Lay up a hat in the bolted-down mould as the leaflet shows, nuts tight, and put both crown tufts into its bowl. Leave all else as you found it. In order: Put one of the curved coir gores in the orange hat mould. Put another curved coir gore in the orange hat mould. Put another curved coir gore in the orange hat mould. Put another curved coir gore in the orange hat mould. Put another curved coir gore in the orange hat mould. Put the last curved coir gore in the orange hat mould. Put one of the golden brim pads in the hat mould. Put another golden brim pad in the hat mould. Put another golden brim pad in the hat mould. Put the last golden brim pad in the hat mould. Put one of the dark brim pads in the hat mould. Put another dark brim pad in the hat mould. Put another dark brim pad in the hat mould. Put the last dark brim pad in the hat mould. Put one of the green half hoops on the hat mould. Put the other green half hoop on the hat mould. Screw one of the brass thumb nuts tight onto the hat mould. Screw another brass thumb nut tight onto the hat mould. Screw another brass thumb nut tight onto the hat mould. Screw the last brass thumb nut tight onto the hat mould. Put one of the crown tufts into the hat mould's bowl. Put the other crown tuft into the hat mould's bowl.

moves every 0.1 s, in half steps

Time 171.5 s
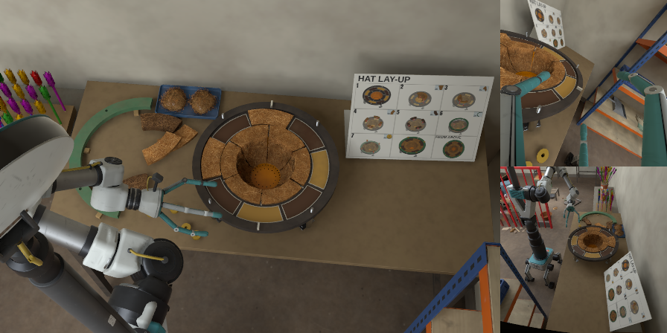C562 R463886417595533500500500400148t500419700i570540700m431540699e352792377

R567436603491464489500t500510500i490494500m510494500e500514528
R572434615483458485500t500510500i490494500m511494500e495526535
R570436621477452484500t500510500i490494500m511494500e495538543
R565440627468448483500t500510500i490494500m511494500
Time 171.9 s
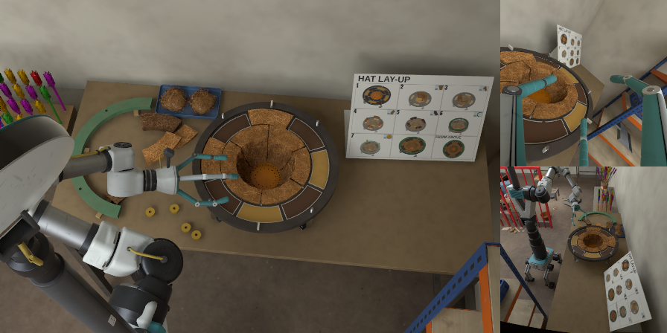C562 R474875439594527520523488403118t500433700i557533700m445532699e352795383

R557444632462442481500t500510499i490494500m511494500
R549450634454440480500t500510500i490494500m511494500
R539456633446438478500t500511500i491495500m504497500
R526464620444444478500t500505500i496498500m504498500
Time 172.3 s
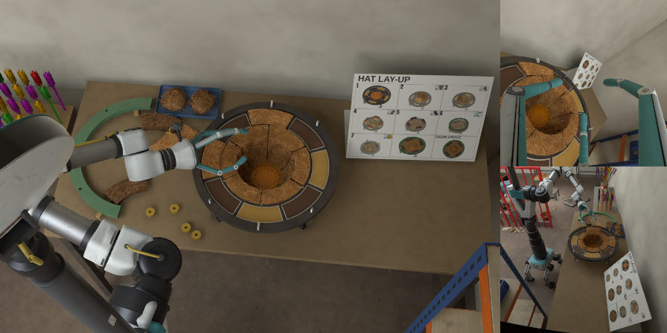C562 R482867464586526544551460424091t500446700i545526700m456526699e351804391

R516470603446450480500t500504500i497498500m502499500
R509476584451456484500i498499500
R504478574453460486500t500505500i494496500m505497500e499584540
R500476570449458484500t500500499i499500500m501499500e503572542
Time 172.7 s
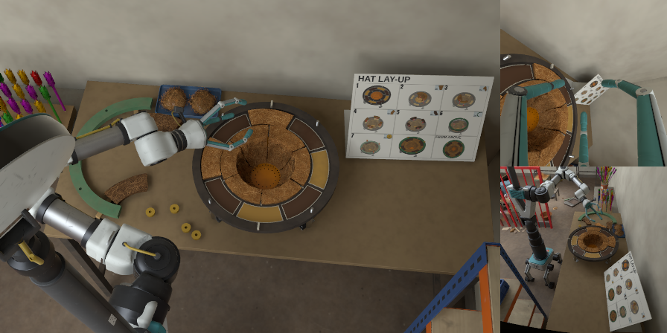C562 R482864480576533556562436455082t500450700i540523700m460523699e350816398

R496474573442456483500t500505499i495497499m505497499e516540549
R494470571436454483500t500501500i502501500m498501500
R491466567430452484500
R491466557428452484500
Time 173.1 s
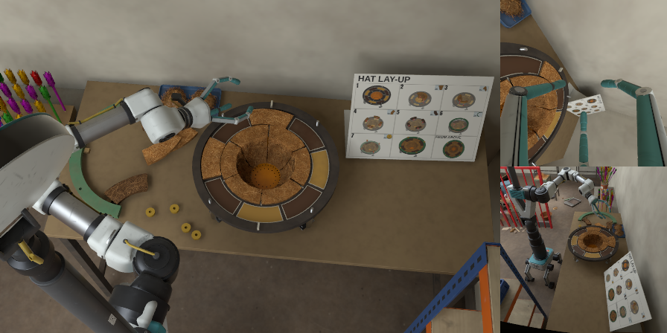C562 R480860493564549559560420500083t500451699i542524700m459524699e354818406

R492466547426452484500i501501500
R497470534425452486500
R502472522423454488500
R506480505421458490500
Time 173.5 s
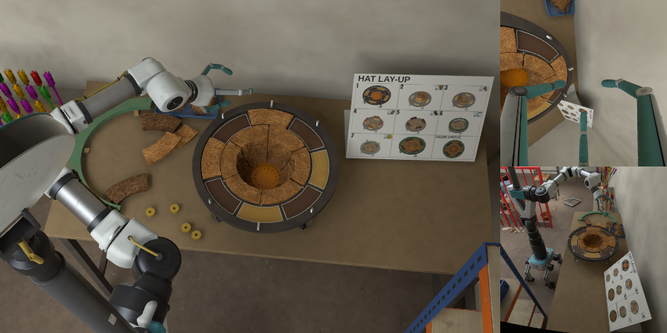C562 R478857499554569549546428551084t500451699i542524700m458524699e362808414

R511488491419462493500e560462551
R516498477417464497500
R519506466418468501500
R521512458424476504500
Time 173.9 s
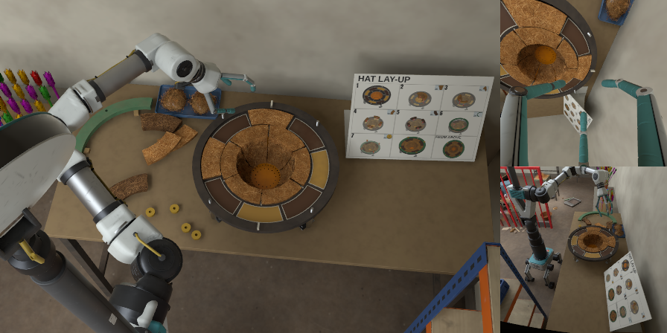C562 R480858494548585521530461587084t500451699i542524700m458524699e372802422

R519512456434482505500
R515510461448490506500e549500540
R511508465460494505500e539502531
R508504477476496504500
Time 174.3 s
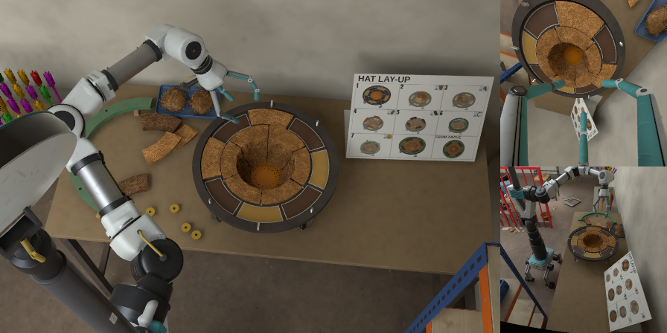C562 R482861486544590497525491596084t500451699i542524700m458524699e380801429

hold
R502498494
hold
hold
hold
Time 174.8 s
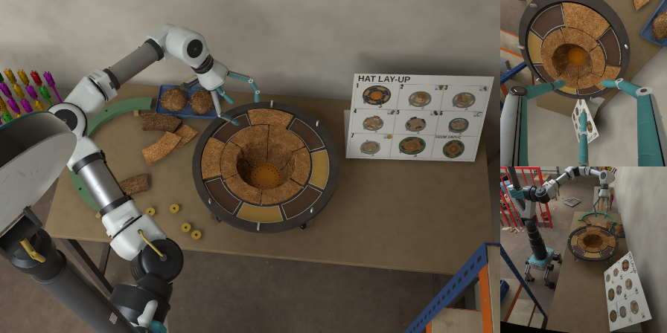C562 R482861485544590495524494597084t500451699i542524700m458524699e381801430

R486512499506514502500
R468530501514530505500
R442556505525552508500
R420576507533570513500e472548498
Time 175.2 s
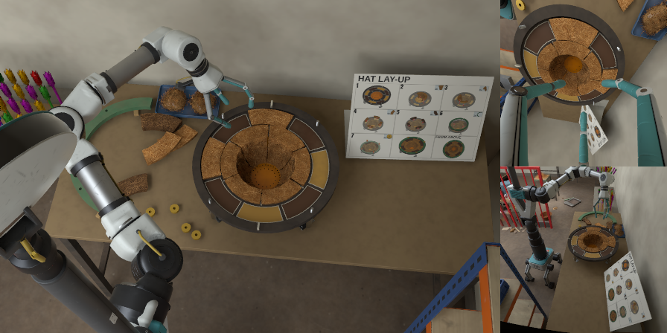C562 R476867486540591495543486589084t500451699i542524700m458524699e379804429

R402594510538586517500e468558497
R393602511538594519500e465560493
R389608511536602519500
R387610511534604519500e467564489
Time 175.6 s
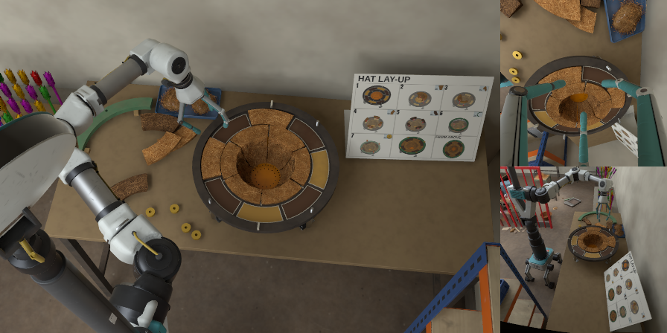C562 R456886488528596497584477549084t500451699i542524700m458524699e372814427

R385610511530608520500e473558490
R387610511528608522500e477552490
R386612509524608522500e479552490
R387610511520608522500e483550491
